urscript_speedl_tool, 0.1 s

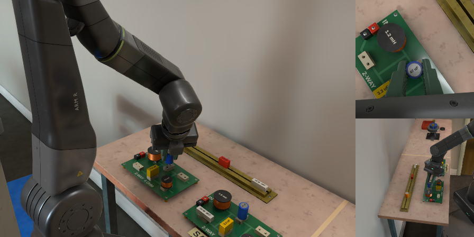R -4 505 726, -10 90 43, 97 0 22, 20. Camera 563, 2 47 88, 100 -4 0

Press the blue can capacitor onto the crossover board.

speedl(in_tool([-0.017, 0.002, 0.041, 0.00, 0.00, 0.00]), a=5)
rq_move(255)
